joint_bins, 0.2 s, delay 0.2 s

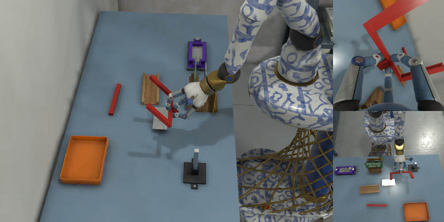R joints -39 32 -7 135 34 -34 56, 510 181 167, 73 4 -68, 38 -86 35, 18, tips 0 -18 145, 12 7 144, -17 9 146. Torso joints 579. Base. Camera 469 1304 1296, 4 -70 -71, -100 -6 0

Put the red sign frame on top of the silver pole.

97 153 138 117 165 76 133 5 128 128 128 128 128 128 128 128 128 128 128 128 128
